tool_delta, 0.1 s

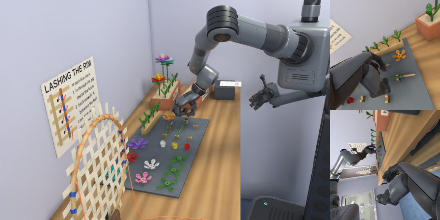R 440 550 1334, -9 -44 -89, -83 53 -18, 50, tips 17 13 124, 27 79 125, 6 80 125, -16 80 121. L 60 577 1197, 1 100 4, 100 -1 8, 9, tips 17 -28 108, 26 -64 109, 6 -44 75, -13 -40 67. Base. Camera 1491, -2 41 91, 100 5 0

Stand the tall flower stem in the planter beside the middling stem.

R500500499500500500501t500499500i500500500m500500500r500500500 L497497506501496502501t500500500i500500500m500500500r500500500 B500500500
